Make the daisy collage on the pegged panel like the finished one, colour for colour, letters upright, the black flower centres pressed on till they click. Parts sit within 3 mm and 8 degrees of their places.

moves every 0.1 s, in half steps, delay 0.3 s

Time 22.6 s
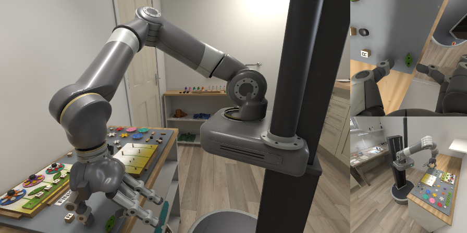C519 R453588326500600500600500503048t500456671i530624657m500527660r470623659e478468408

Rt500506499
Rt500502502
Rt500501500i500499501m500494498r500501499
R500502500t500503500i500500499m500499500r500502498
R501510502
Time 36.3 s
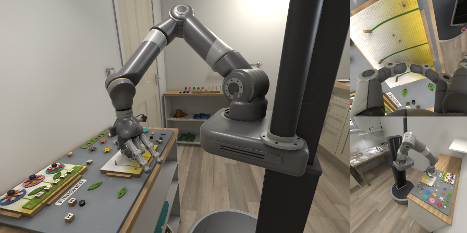C519 R451586390500600500579500439008t500483656i530627655m500514657r470626655e508457444

R503474431500478500500
R502484408500466500500e462506467
R503494396500460500500e448514461
R505506400500462500500
R503514411498468501500
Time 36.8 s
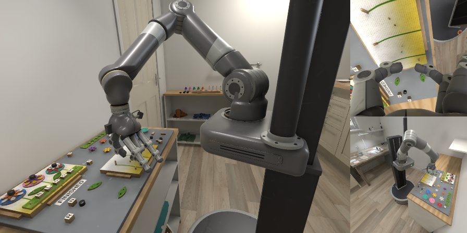C519 R451579378500600500586500449028t500473658i530625657m500525660r470625657e507455440

R502524434498478501500
R503532457498486501500
R503532477
R500526491
R500514500
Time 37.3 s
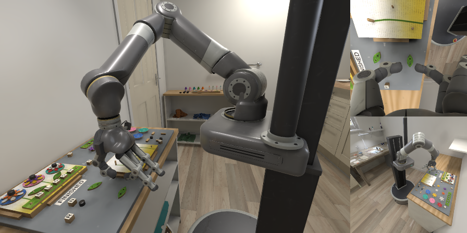C519 R452583355500600500597500477029t500473658i530625657m500525660r470625657e493459428

hold
R500500500500500500500
hold
R500500500
hold
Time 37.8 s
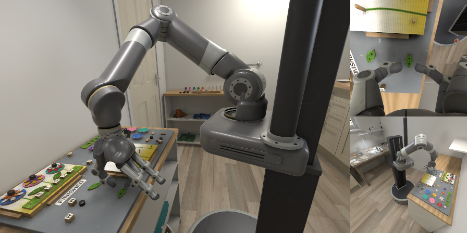C519 R452588353500600500598500478029t500473658i530625657m500525660r470625657e489463426

hold
hold
R503510501500498500500
R504520500500496500500
R503524501500496500500
R501522502
